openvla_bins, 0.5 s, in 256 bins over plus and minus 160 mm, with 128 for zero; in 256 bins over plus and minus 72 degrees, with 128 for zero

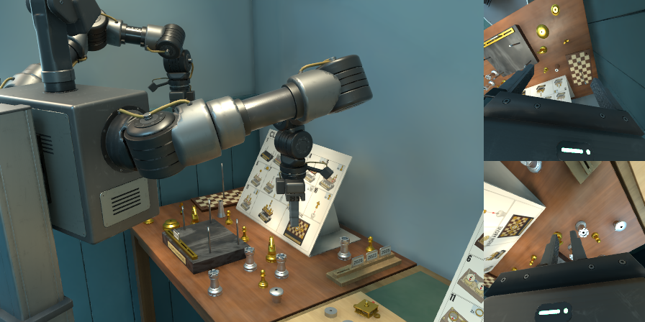R 136 152 1294, 4 95 30, -2 30 -95, 23. L -191 -113 1612, 5 95 30, 9 -30 95, 110. Base. Camera 674, -4 -95 -30

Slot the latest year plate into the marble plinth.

216 138 103 126 99 119 53 128 128 128 128 128 128 255 128 128 128
